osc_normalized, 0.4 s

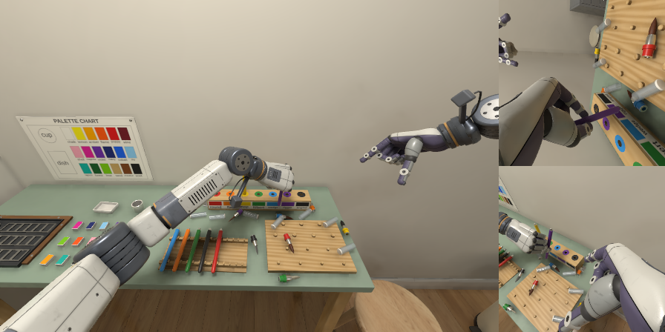R 587 -330 261, -26 56 -79, 95 31 -9, 72, tips 15 -12 123, 15 106 124, 6 44 74, -10 40 66, -21 39 60. L 674 -100 124, 62 -24 -74, 33 94 -3, 1, tips 15 -34 124, 16 -55 125, 7 -45 62, -10 -43 56, -22 -42 51. Base. Camera 139 1 558, 84 1 -55, 1 -100 0

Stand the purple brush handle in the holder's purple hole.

[0.000, 0.000, 0.000, 0.000, 0.000, 0.000, -0.50, 0.000, 0.000, 0.000, 0.000, 0.000, 0.000, 0.000, 0.000, 0.000, 0.000, 0.000, 0.000, 0.000, 0.000, 0.000, 0.247, -0.141, -0.011, -0.109, -0.364, -0.093, 1.00, 0.000, 0.000, 0.000, 0.000, 0.000, 0.000, 0.000, 0.000, 0.000, 0.000, 0.000, 0.000, 0.000, 0.000, 0.000, 0.000, 0.000, 0.000]
